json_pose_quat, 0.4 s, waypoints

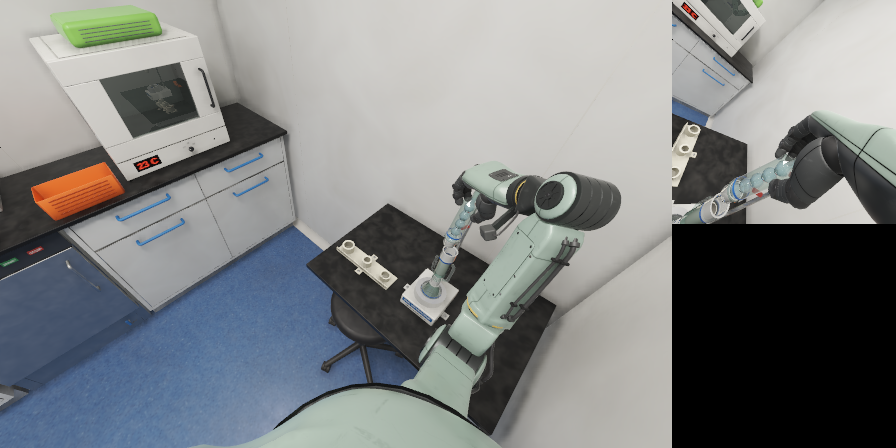R 654 -74 456, 39 -2 -92, 73 62 29, 32, tips 19 28 149, 31 78 150, 8 80 149, -13 51 67. Base. Camera 104 30 883, 64 27 -72, 39 -92 0
{"arm": {"position": [0.654, -0.074, 0.456], "rotation": [0.182, 0.427, 0.882, 0.076], "gripper": 0.032, "thumb": [0.019, 0.028, 0.149], "index": [0.031, 0.078, 0.150], "middle": [0.008, 0.080, 0.149], "ring": [-0.013, 0.051, 0.067]}, "base": [0.000, 0.000, 0.000]}

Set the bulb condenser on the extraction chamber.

{"arm": {"position": [0.651, -0.081, 0.449], "rotation": [0.180, 0.433, 0.880, 0.072], "gripper": 0.017, "thumb": [0.020, 0.043, 0.145], "index": [0.030, 0.071, 0.148], "middle": [0.008, 0.075, 0.147]}}
